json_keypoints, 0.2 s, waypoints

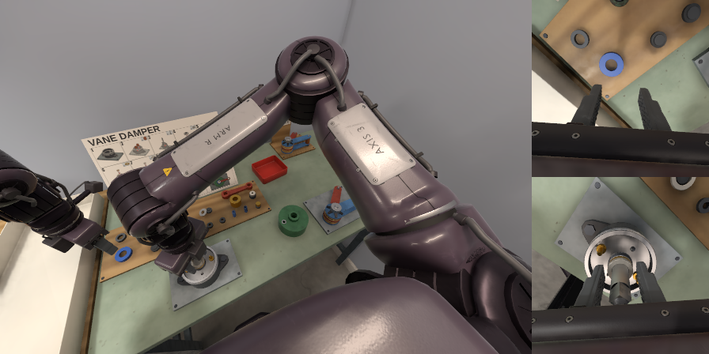R 351 57 86, -1 0 -100, 71 -70 0, 39. L 484 267 105, 0 0 -100, -70 -71 0, 45. Base. Camera 128 -33 570, 62 -30 -72, -44 -90 0
{"right": {"points": [351.7, 57.9, 206.2, 329.9, 78.1, 86.3, 371.7, 36.8, 86.1]}, "left": {"points": [483.6, 267.6, 225.2, 460.6, 244.3, 105.3, 506.4, 290.6, 105.2]}, "base": [0.0, 0.0, 0.000]}

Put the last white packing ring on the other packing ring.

{"right": {"points": [351.6, 58.4, 224.6, 327.3, 81.2, 104.7, 374.1, 35.0, 104.5]}, "left": {"points": [483.7, 267.7, 225.1, 460.8, 244.4, 105.1, 506.6, 290.8, 105.0]}, "base": [0.1, -0.1, 0.000]}
